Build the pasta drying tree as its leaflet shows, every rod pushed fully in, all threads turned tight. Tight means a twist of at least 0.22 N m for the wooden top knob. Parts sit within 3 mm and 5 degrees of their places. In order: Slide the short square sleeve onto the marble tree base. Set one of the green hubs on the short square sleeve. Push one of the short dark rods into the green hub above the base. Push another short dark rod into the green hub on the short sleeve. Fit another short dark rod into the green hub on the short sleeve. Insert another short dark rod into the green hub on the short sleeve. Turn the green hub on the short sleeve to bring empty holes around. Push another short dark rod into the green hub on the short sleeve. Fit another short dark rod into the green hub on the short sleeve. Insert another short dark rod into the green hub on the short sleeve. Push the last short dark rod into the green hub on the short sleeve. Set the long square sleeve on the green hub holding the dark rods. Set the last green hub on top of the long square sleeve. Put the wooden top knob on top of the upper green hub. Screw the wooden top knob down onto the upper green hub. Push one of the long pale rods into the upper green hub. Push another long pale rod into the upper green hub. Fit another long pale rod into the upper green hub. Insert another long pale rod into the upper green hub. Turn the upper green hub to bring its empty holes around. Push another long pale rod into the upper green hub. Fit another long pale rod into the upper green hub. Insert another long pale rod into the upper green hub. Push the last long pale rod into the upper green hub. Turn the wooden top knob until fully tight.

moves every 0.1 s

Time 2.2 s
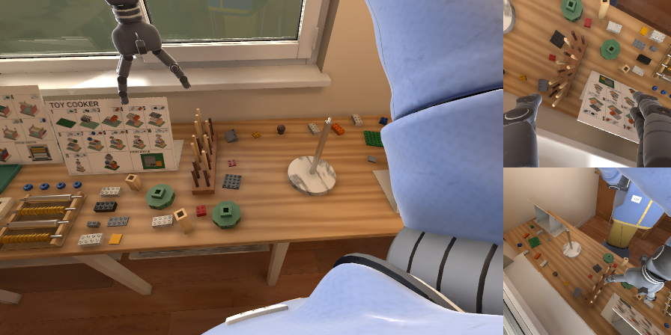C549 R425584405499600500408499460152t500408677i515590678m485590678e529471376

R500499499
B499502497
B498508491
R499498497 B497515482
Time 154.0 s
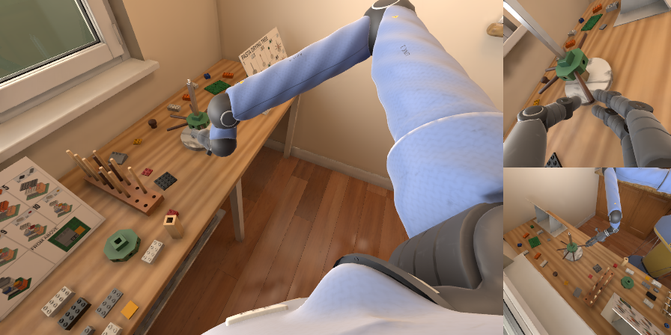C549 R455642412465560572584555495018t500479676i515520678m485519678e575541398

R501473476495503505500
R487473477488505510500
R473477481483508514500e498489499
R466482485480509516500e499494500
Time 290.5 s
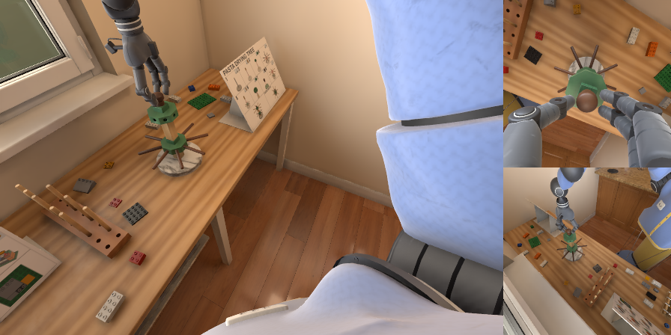C549 R423592410502600501508499600041t500467676i515531678m485531678e507451352

R499498498500501500500t500504500i500495500m500496500
R499499499500504500500t500506500i500495500m500494500
R500498499501508500500t500506500i500495500m500494500e503507508
R499498499501515500500t500504499i500497499m500497499
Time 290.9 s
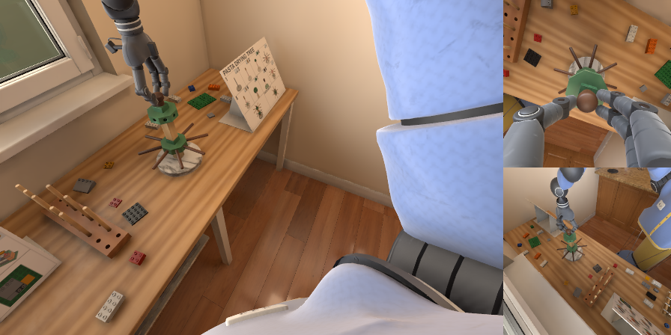C549 R423592409502600501515499599031t500472677i515525678m485525678e509453355

R499499499500523500500t500510497i500494498m500494498
R499499499500533500500t500510496
R499499500501543501500t500510496i500495498m500495498
R499499500501549501500i500495498
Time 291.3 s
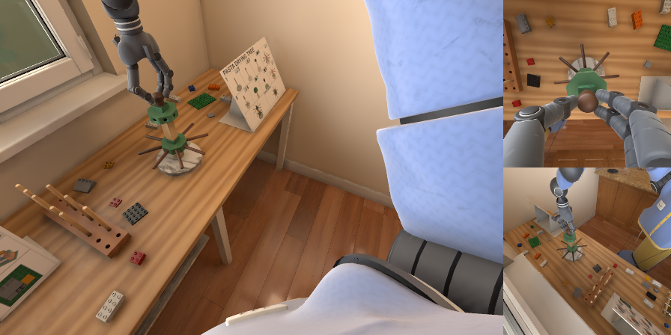C549 R422592410502600500559499581027t500474676i515523677m485523677e513457361

R499499500500551500500t500512496i500492498m500493498
R499499500500551500500t500514496i500491498m500492498e505519518
R499499500501551500500t500515496m500491498
R499499500501551500500
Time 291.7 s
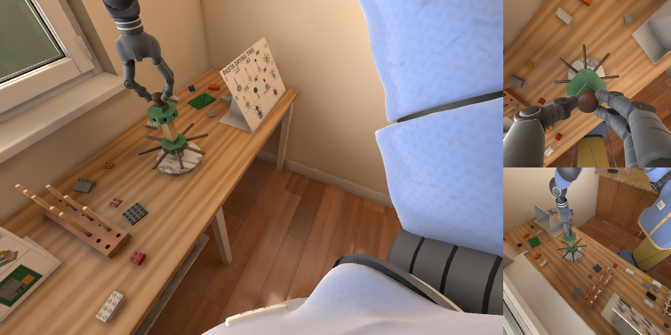C549 R422592410501600499596499527026t500474676i515523677m485522677e518464368

R500500501500551500500t500512496
R500500501500550500500t500511496i500492497m500492497
R500500500500550500500t500509497i500493498m500494498e506519514
R501500500501551500500t500508497i500494498
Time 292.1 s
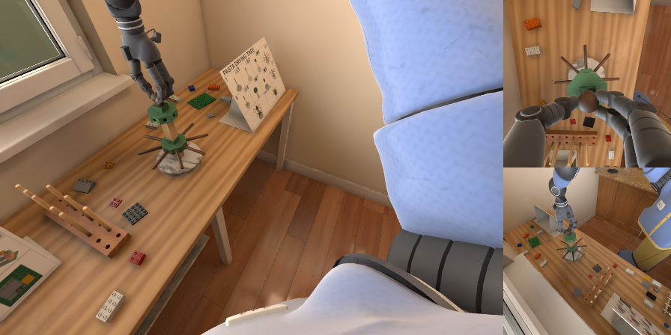C549 R422592410500600498583499444026t500475676i515523678m485523677e522472375

R501500500501551500500
R501500500500551500500
R501500499500551500500e505518512
R500500499500550500500
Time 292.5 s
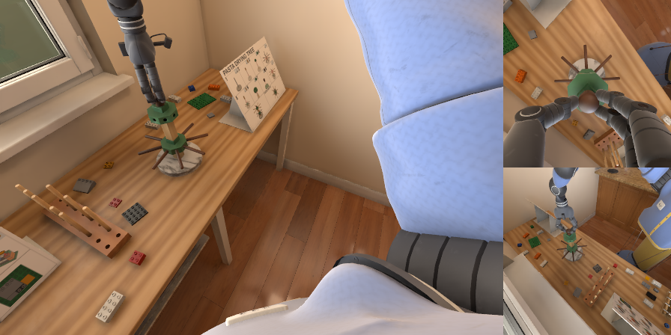C549 R423592411499600498530499405026t500475676i515523678m485524677e526480381

R500500498501549500500t500509497i500493498m500492498
R501500498501548500500e503515508
R500500498500548500500
R500500498500548500500
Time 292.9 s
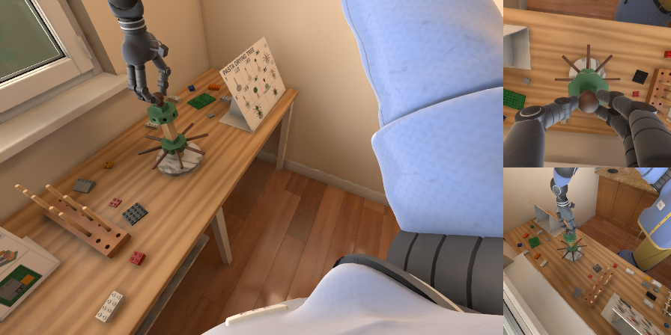C549 R423592410498600500450499414026t500475676i515523677m485523677e529486384

R500500498500548500500e500514507
R500500498500548500500
R500500498501548499500
R500500498500540499500
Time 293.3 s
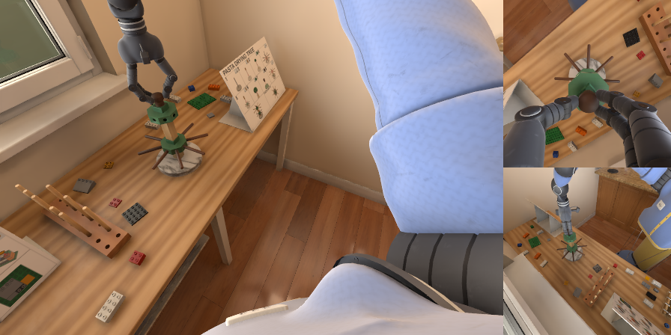C549 R423592410498600501405499470026t500475676i515523677m485523678e529492387

R499500498500521500500
hold
hold
Rt500507498i500494499m500493498
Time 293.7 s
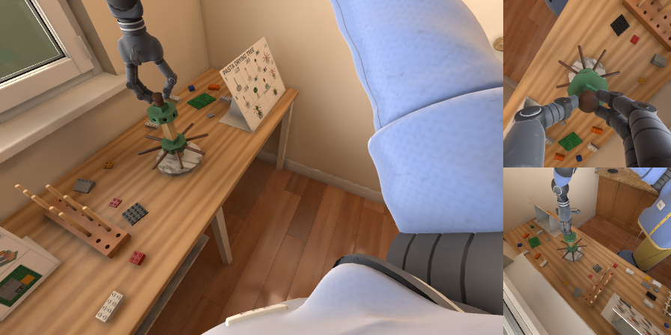C549 R423592410498600501401499488026t500475676i515523677m485523678e529493388

Rt500503499i500497499m500497499e497496498
Rt500499500i500501500m500501500e496492496
Rt500498500i500502500m500502500
R500499499t500497500i500503500m500503500
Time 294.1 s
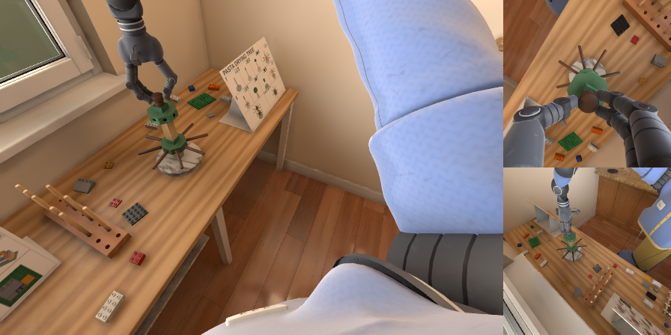C549 R423592410499600501401499488029t500473676i515525678m485525678e529491387

Rt500496500i500504500m500504500
Rt500495500i500506500m500506500
R499498498t500496500i500506500
Ri500503500
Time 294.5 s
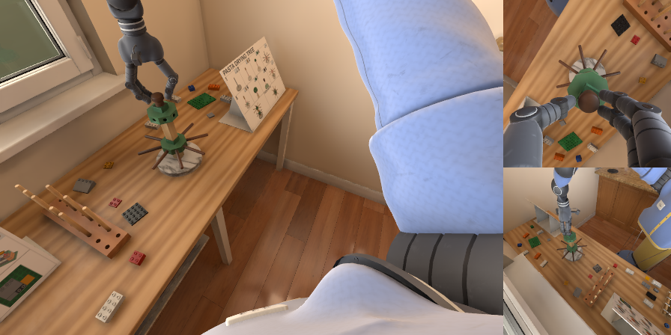C549 R423592410499600501401499488039t500468676i515530678m485530678e529491386

hold
Rt500499500
Re497497498
R500497499
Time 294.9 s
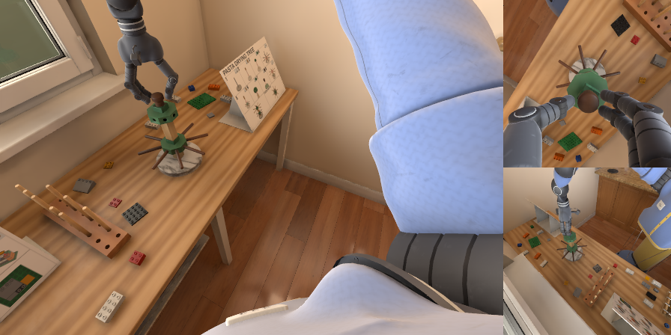C549 R423592410499600501401499487042t500467676i515532678m485531678e529490386

R500494498e497490495
R500492498e497486493
R499485498e496482490
R500480499e496478487
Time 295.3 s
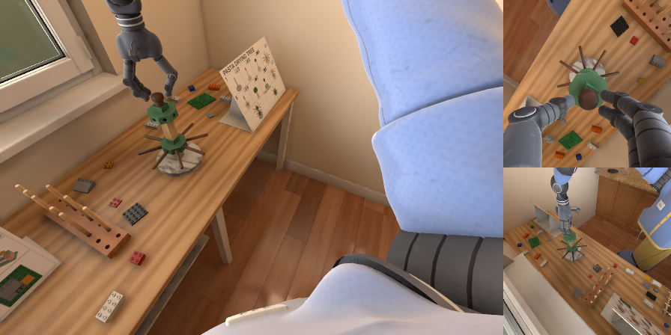C549 R423589410499600501401499487042t500467676i515532678m485531678e528483382

R499476499e495474484
R499476499e495474484
R500483499e496483489
hold
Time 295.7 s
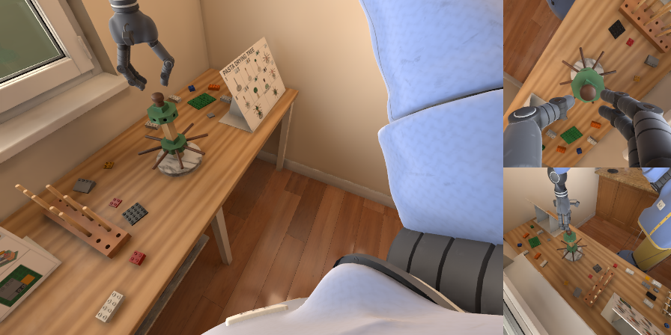C549 R423580410499600501401499487042t500467676i515532678m485531678e527472376

R500499499
hold
R499498498t500502500i500498500m500498500
R499491497t500510500i500490500m500490500
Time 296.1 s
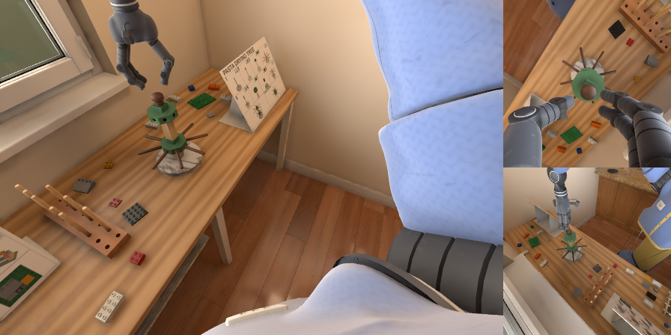C549 R423580410499600501401499487042t500467676i515531678m485531678e527472375

R499484497t500511500i500489500m500489500
R494487488499496501500t500501500i500499500m500499500
R486498476498490503500t500508498i500494499m500494499
R478508464497484506500t500501500i500499500m500499500e501508506
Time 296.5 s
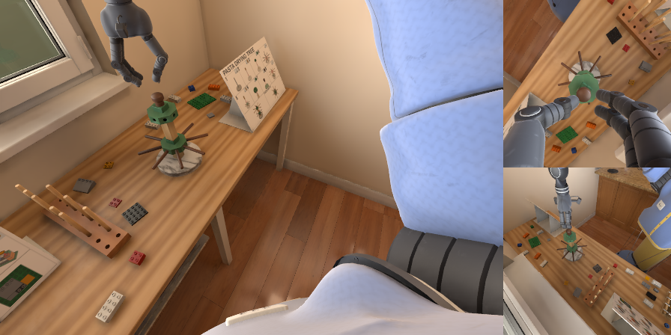C549 R420576405496600499402496480027t500475676i515524678m485524678e527470375

R473515455495480508500t500509498i500493499m500493499e501512509
R471518451495478509500t500514495i500489497m500489497
R471519450496478509500t500499500i500501500m500501500
R471519449497478510500t500503500i500497500m500497500
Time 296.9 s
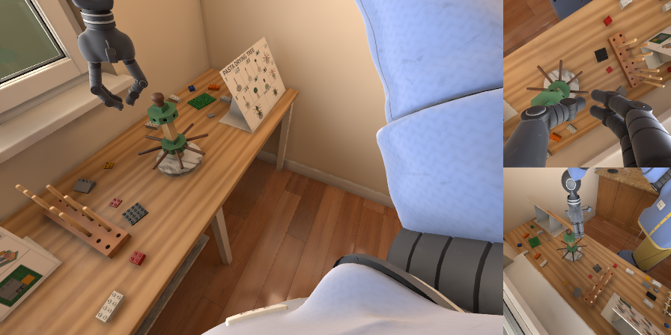C549 R408584385486599491414484451006t500487673i515515676m485515676e527476378

R471519450497478511500t500492504i500504502m500504502e497521511
R471519449497478512500e496521511
R471518449498478513500e493523511
R470519449499478513500e491524511
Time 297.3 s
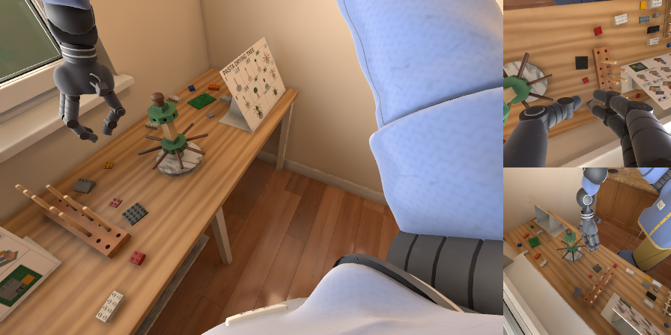C549 R395592363475595482439470427017t500479677i515519678m485519678e524483382

R470520450499479513500e488526510
R470519450500479514500e485526509
R471519450500479514500e485526509
R472520451501481514500e482527508
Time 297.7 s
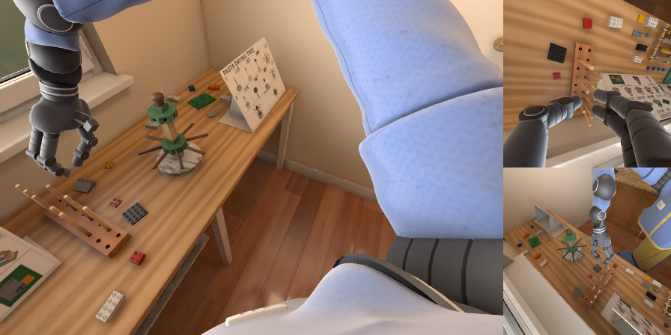C549 R382601341465589472471461412018t500479677i515519678m485519678e516492385

R474521455501483514500e483528507
R480523465501486511500
R487528476501491508500
R492526487501495505500
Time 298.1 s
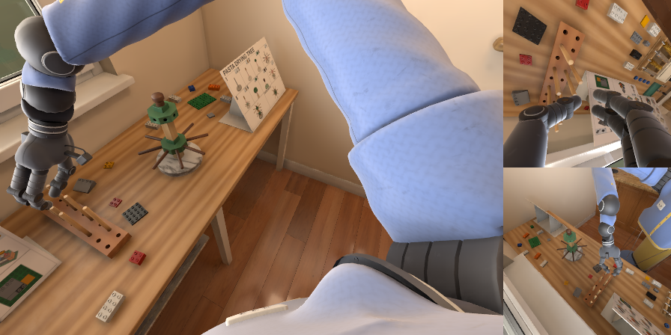C549 R374609327458584466495461408018t500479677i515519678m485519678e508502387

R497521494
R499514497
R500507498
R499503499
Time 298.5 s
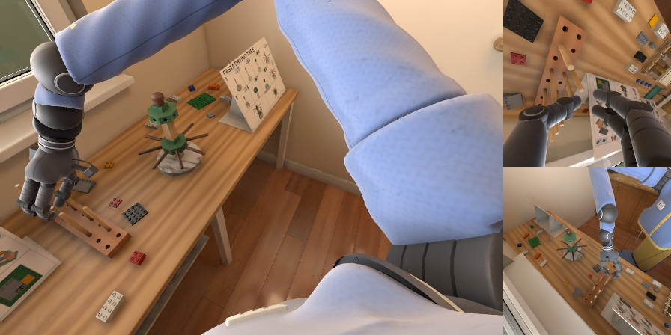C549 R372618325457583466498461408018t500479677i515519678m485519678e506508388

hold
hold
R500499499
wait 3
R497506499e497506501
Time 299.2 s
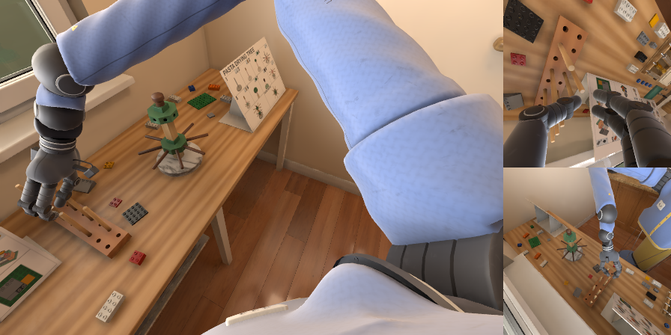C549 R372618325456583466498461408018t500479677i515519678m485519678e506508388

R494513500e494509501
R495517500e493511501
R498515500500500501500e496513502
R500510499e500511503
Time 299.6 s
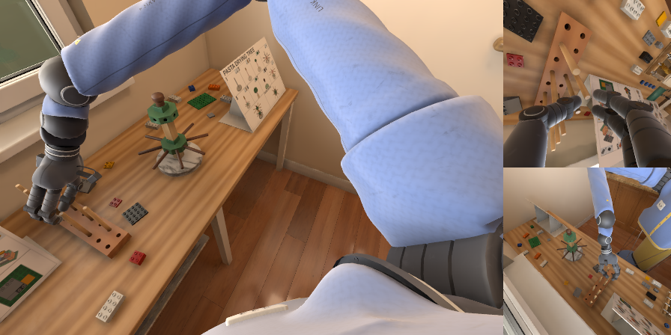C549 R371624325457583466498461408018t500479677i515519678m485519678e504512388

R501506499500500500500e499505501
R500502499e498503500
hold
hold
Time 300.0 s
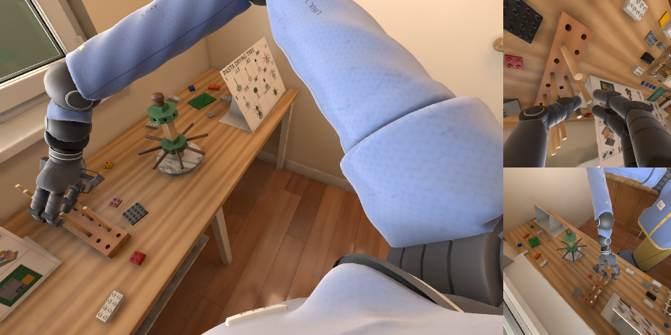C549 R371627325456583465498461408018t500479677i515519678m485519678e504513388

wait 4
Rt500506500i500496500m500496500
hold
Rt500506500i500496500m500496500
Rt500506500i500495500m500495500
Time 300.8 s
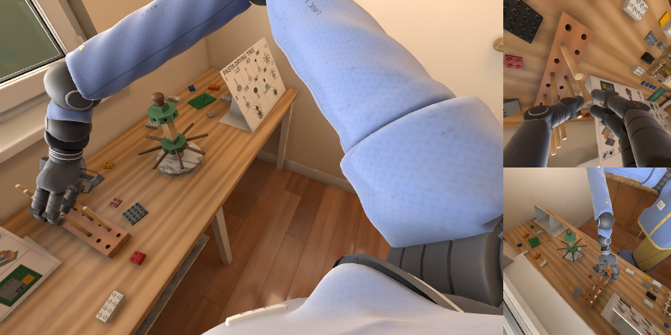C549 R371627325456583465498461408009t500484677i515516678m485516678e504513388

Rt500505500
Rt500501500i500501500m500495500
Ri500500499m500495500
Rm500495500
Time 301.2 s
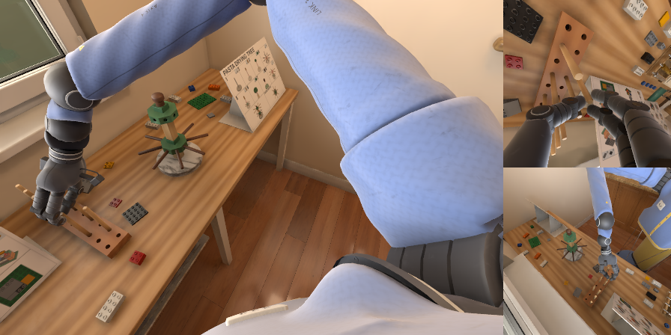C549 R371627325456583465498461408004t500486677i515516678m485510678e504513388

Rt500504498i500497499m500499499
Rt500510496i500493498m500496498
Rt500515493i500488496m500493496
Rt500515493i500487495m500492496
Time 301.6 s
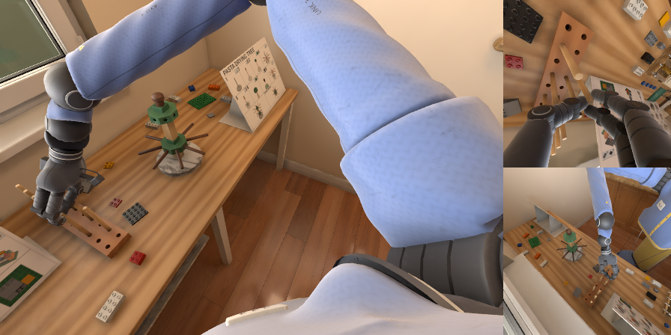C549 R371627325456583465498461408000t500490676i515516678m485506676e504513388

Rt500513494i500486494
Rt500511495i500485494
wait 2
R500491499
R500481499
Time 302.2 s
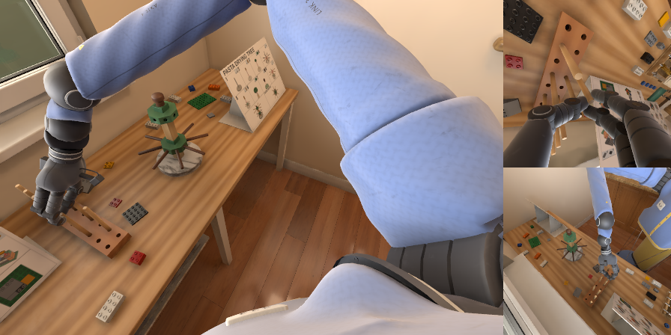C549 R371627325456583465498461408000t500491675i515516678m485504675e504512388

R500470499
R502462499501499501500e510478496
R510455504503496503500e522470497
R520453509506493506500e535469499
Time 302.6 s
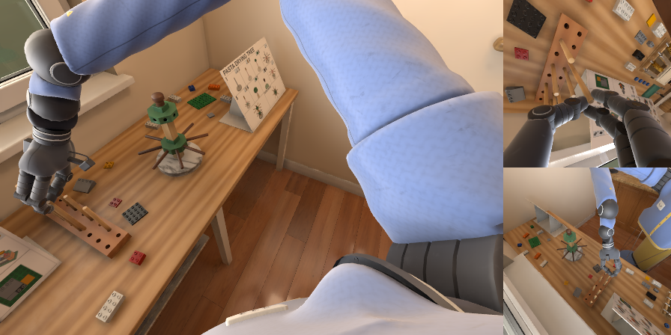C549 R372613326455583466500462407000t500491675i515516678m485504675e510502387

R533461517510488511500e551474503
R544473522514485514500e563482505
R549481525516484514500e569488505
R550486525517483514500e571493503
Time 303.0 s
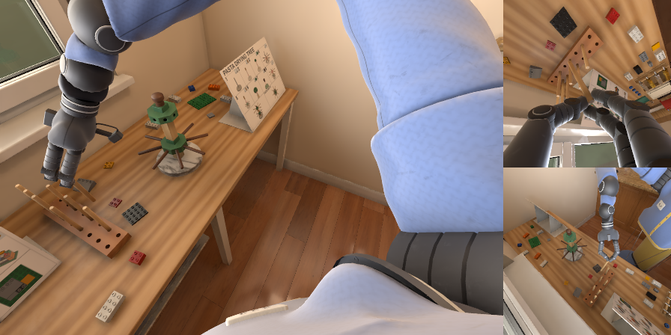C549 R390596336445579473526485405000t500491675i515516678m485504675e536492388

R550489526518483514500e572498501
R550490526519484513500e574503499
R551492525520484513500e575508496
R551494525520484512500e575511493
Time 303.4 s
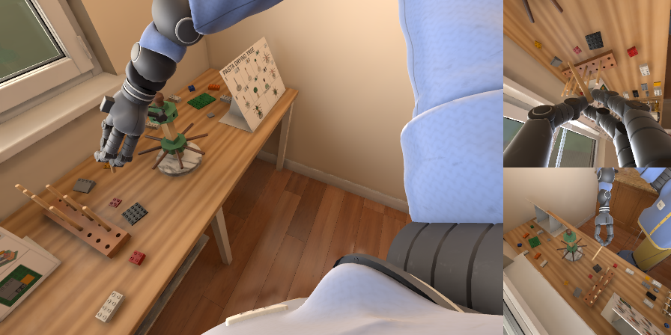C549 R410592346436574479546515412000t500491675i515516678m485504675e568492387

R550496525521485511500e575516490
R550498526522486511500t500510496i500484493e575521486
R549500525522486511500e573525482
R548501524522487510500e572528479
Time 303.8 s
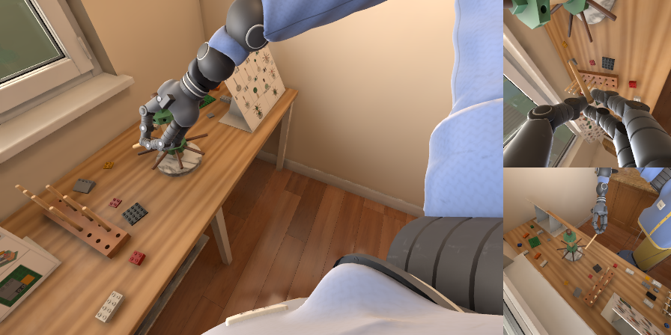C549 R435591360426566489557554439000t500491675i515515678m485504675e600500381

R547504523522488509500e569532476
R545504523522489508500e566535473
R546506524523489508500e565537468
R547508523524489508500
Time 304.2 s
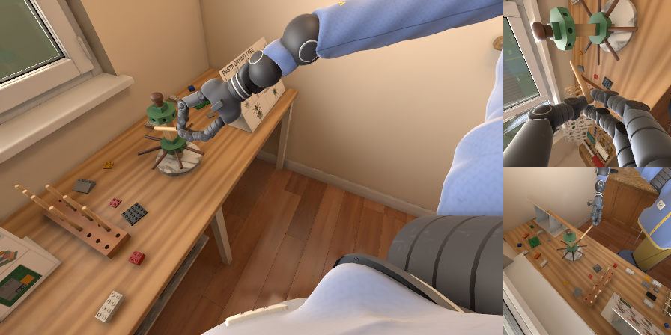C549 R455594371419558497556577471000t500491676i515515678m485504675e629514369

R546509523524490507500
R543511523523491506500
R531515522520493505500e535530471
R514520520515495504500e514518488
